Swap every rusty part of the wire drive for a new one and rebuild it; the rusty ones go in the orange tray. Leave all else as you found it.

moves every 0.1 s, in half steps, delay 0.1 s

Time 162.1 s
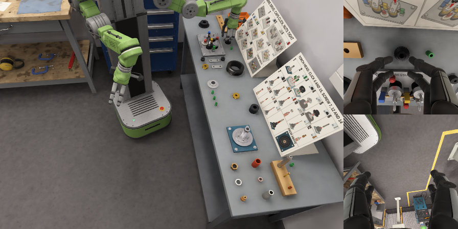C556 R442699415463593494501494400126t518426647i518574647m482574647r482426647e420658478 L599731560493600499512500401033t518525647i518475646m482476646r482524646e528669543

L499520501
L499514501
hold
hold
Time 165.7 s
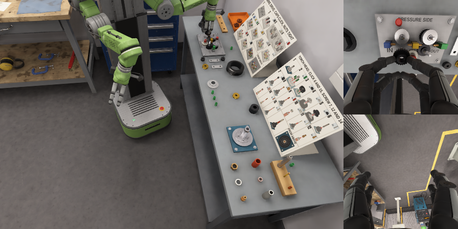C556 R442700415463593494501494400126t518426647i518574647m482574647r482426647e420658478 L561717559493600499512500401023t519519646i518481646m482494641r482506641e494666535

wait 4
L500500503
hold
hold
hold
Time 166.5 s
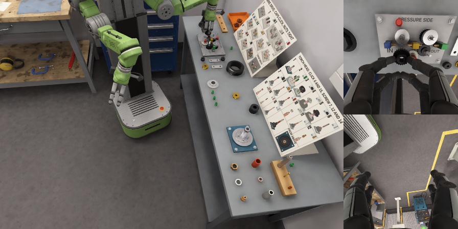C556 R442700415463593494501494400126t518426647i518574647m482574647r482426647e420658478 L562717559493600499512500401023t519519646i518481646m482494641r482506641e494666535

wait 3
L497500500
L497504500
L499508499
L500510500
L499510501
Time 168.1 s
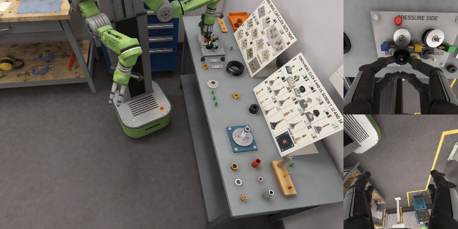C556 R442700415463593494501494400126t518426647i518574647m482574647r482426647e420658478 L561723559493600499512500401023t519519646i518481646m482494641r482506641e494670535

L499510501
L499510501
L499510501
L497510500
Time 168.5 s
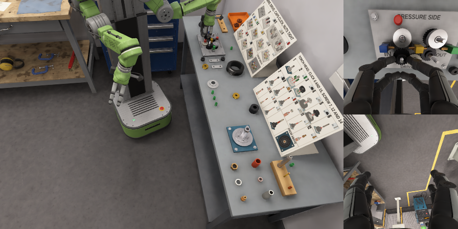C556 R442700415463593494501494400126t518426647i518574647m482574647r482426647e420658478 L562726559493600499512500401023t519519646i518481646m482494641r482506641e493671535

L497510500
L499510501
L499510501
L497510500
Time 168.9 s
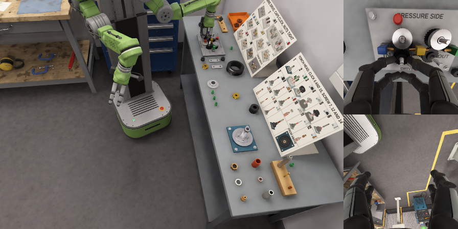C556 R442700415463593494501494400126t518426647i518574647m482574647r482426647e420658478 L562728559493600499512500401023t519519646i518481646m482494641r482506641e493672535

L497510500
L499510501
L499510501
L497506500
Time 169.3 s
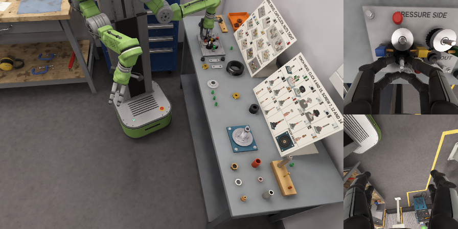C556 R442700415463593494501494400126t518426647i518574647m482574647r482426647e420658478 L562731559493600499512500401023t519519646i518481646m482494641r482506641e493673535

L497504500
hold
hold
L499500501500500500500
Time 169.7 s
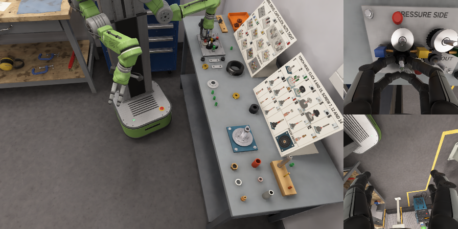C556 R441700415463593494501494400126t518426647i518574647m482574647r482426647e420658478 L562731559494600499512500401023t519519646i518481646m482494641r482506641e493673535

hold
hold
hold
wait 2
R508498503514464495500 Lt500486495i500520492m500506498r500495498
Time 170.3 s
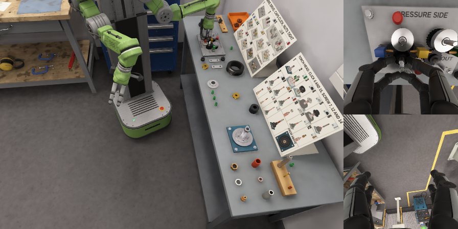C556 R442700415463593494501494400126t518426647i518574647m482574647r482426647e420658478 L562731559494600499512500401023t519519646i518481646m482494641r482506641e493673535

R518498505529428490500 L499502499t500493497i500511496m500497501r500503501
R521498505532414488500 Lt500501500i500501500m500487505r500513505
R522498504528412486500e497500500 Lt500504501i500497501m500484505r500517505
R524498506525412486500e499506501 Li500496501
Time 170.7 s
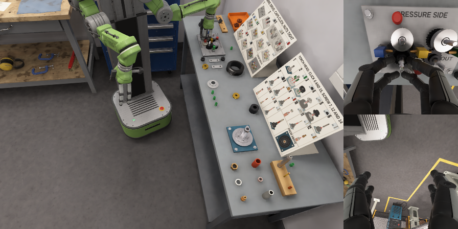C556 R446699415472596495548510413126t518426647i518574647m482574647r482426647e419657479 L562731559494600499512500401023t519520646i518480646m482487644r482512644e493673535

R524498506523410487500 Lt500505501i500495501
R524498506521408487500 L499494501
R522500504519408485500 L499484501t500505501i500498500
R521500505515410484500 L500472500t500504501i500501500m500499500
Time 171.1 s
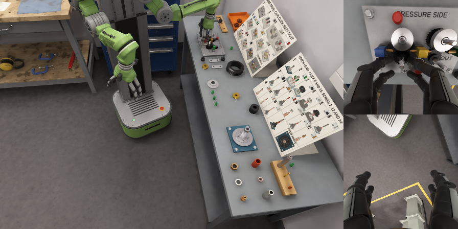C556 R451699416484599497593514465126t518426647i518574647m482574647r482426647e419657479 L561731559494600499512500401031t519523647i518476647m482478647r482523647e493673535

R521498505512410484500 L500462500t499500500i500501500
R521498505508408485500 L499456501t500498500
R520498504505414485500 L499454501
R514498504503446489500 L499454501
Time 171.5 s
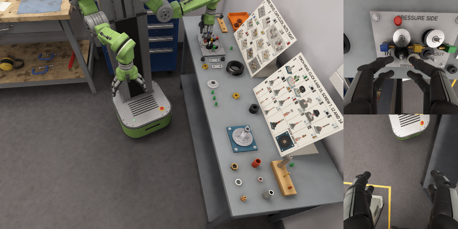C556 R456700417496600499595504531126t518426647i518574647m482574647r482426647e418657480 L561723559494600499512500401031t518524647i518477647m482477647r482523647e493670535

L499454501
R499500501 L499458501
R497500500500500500500 L500464500
L501476501
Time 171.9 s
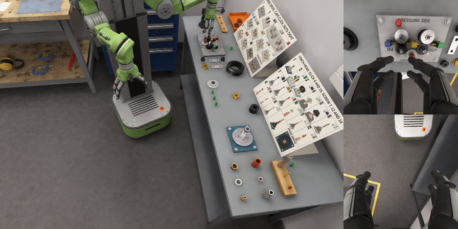C556 R458699418500600500589500546126t518426647i518574647m482574647r482426647e417657480 L562713559494600499512500401030t519523647i518477647m482477647r482523647e494665535

hold
hold
L499500501
hold
B500496500
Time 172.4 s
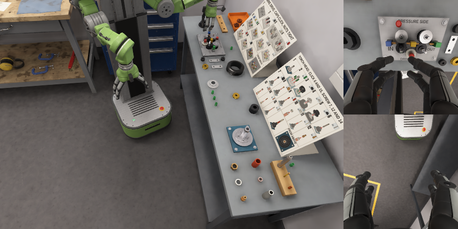C556 R458699417500600500589500546126t518426647i518574647m482574647r482426647e417657480 L562711559494600499512500401030t519523647i518477647m482477647r482523647e494664535

B501489501
B503481502
B504473502
B505465503
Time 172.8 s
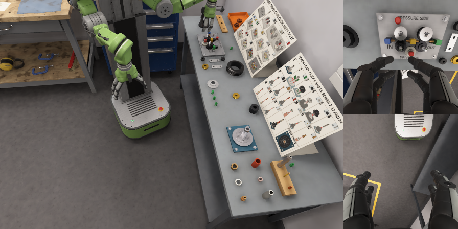C556 R456699416499600500589501546126t518426647i518574647m482574647r482426647e414657477 L559712558493600499512500401030t519523647i518477647m482477647r482523647e491664533

B505458503
B506453504
B507448504
B508442505
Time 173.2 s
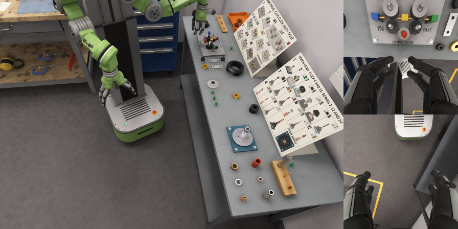C556 R442700405500600500588500547126t518426647i518574647m482574647r482426647e400657467 L544711548494600499513500401030t519523647i518477647m482477647r482523647e476664523

B508438505
B508435506
B509433506
B509431506
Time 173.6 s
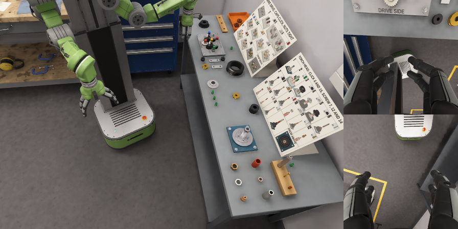C556 R423699391500600500588500548126t518426647i518574647m482574647r482426647e380657452 L523712535494600499515500401030t519523647i518477647m482477647r482523647e455664509

B509431505
B509432505
B509433505
B508436505
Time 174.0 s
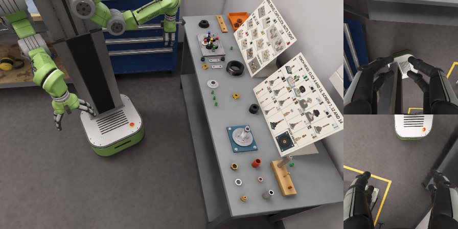C556 R400699373500600500587500550126t518426647i518574647m482574647r482426647e357657434 L498711519494600499516500401030t519523647i518477647m482477647r482523647e432664492

B508439505
B507444505
R501498504 B507449505
B506455504
